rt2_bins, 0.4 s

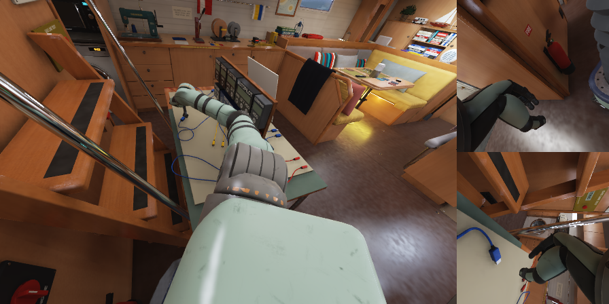R 471 -754 923, 0 -68 -74, 100 1 0, 13, tips 13 21 104, 13 57 105, 6 37 62. L 134 340 510, 0 0 -100, -98 17 0, 22, tips 12 -22 104, 18 -57 105, 4 -57 105. Base. Head -75 44. Camera 71 -80 1379, 10 -69 -72, -96 -26 11

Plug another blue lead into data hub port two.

0 145 165 146 129 128 191 213 128 128 128 128 128 128 128 128 128 128 128 128 128 128 128 183 128 128 128 128 128 128 128 128 128 128 128 128 128 128
